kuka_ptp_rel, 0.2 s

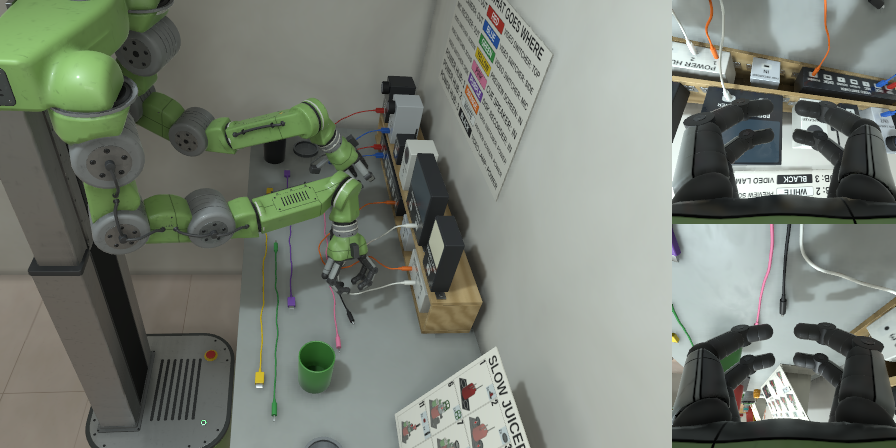R joints -20 -3 66 33 14 -117 37, 555 -142 91, 14 -40 -91, 94 33 0, 20, tips 18 -18 130, 18 18 130, -18 18 130, -18 -18 130. L joints -16 -26 83 59 11 -96 -35, 601 125 233, 63 13 -77, -21 98 0, 20, tips 18 18 130, 18 -18 130, -18 -18 130, -18 18 131. Torso joints 803. Base. Camera 366 -958 1070, 12 73 -68, 99 -8 9

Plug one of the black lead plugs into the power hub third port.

R: PTP_REL {A1 -1.17, A2 0.96, A3 -2.01, A4 -0.53, A5 -3.83, A6 1.01, A7 1.67}
